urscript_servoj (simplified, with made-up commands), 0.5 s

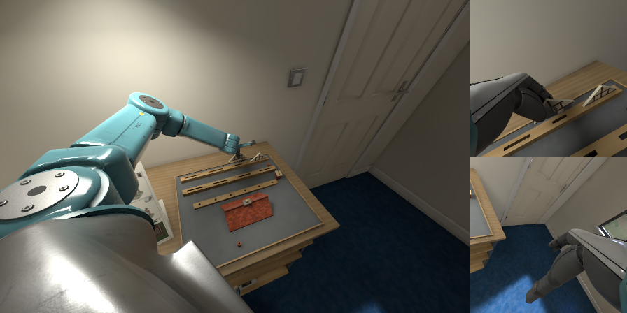R joints 76 52 -58 134 -123 100 -111, 429 -200 308, 0 0 -100, 100 0 0, 96, tips 15 -12 123, 21 106 124, 4 106 125. L joints 89 58 -121 86 35 -52 133, 561 462 87, 32 -12 -94, -44 -90 -4, 1, tips 15 -39 124, 21 -55 125, 4 -55 125. Torso joints 375. Base. Head 43 41. Camera 108 57 619, 55 51 -66, 68 -73 0
right: servoj([1.3277, 0.9155, -1.0066, 2.3341, -2.1431, 1.7393, -1.9376])
right: rq_move(0)
right: set_thumb([0.015, -0.012, 0.123])
right: set_index([0.021, 0.106, 0.124])
right: set_middle([0.004, 0.106, 0.125])
left: servoj([1.5529, 1.0076, -2.1042, 1.4960, 0.6050, -0.9062, 2.3281])
left: rq_move(252)
left: set_thumb([0.015, -0.039, 0.124])
left: set_index([0.021, -0.055, 0.125])
left: set_middle([0.004, -0.055, 0.125])
set_torso([0.375])
set_base([0.000, 0.000, 0.0000])
set_head([0.7513, 0.7225])

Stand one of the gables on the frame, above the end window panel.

right: servoj([1.3344, 0.9140, -1.0026, 2.3343, -2.1361, 1.7447, -1.9376])
left: servoj([1.7055, 1.2390, -2.1534, 1.7427, 0.6076, -1.0781, 2.3507])
left: rq_move(255)
left: set_thumb([0.016, -0.051, 0.120])
left: set_index([0.020, -0.047, 0.122])
left: set_middle([0.004, -0.051, 0.123])
set_torso([0.373])
set_head([0.7492, 0.7223])
